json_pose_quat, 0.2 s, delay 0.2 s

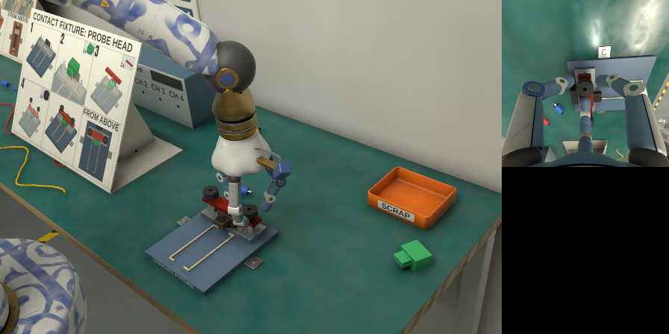R 499 -78 71, 0 0 -100, -82 57 0, 39, tips 0 -27 146, 24 14 146, -24 14 147. Base. Camera 8 -615 651, 57 60 -57, 67 -73 -11
{"arm": {"position": [0.499, -0.078, 0.071], "rotation": [0.000, -0.465, 0.885, 0.001], "gripper": 0.039, "thumb": [0.000, -0.027, 0.146], "index": [0.024, 0.014, 0.146], "middle": [-0.024, 0.014, 0.147]}, "base": [0.000, 0.000, 0.000]}

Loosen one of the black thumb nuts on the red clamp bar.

{"arm": {"position": [0.499, -0.078, 0.070], "rotation": [0.000, -0.467, 0.884, 0.001], "gripper": 0.029, "thumb": [0.000, -0.023, 0.146], "index": [0.020, 0.012, 0.146], "middle": [-0.019, 0.011, 0.147]}}
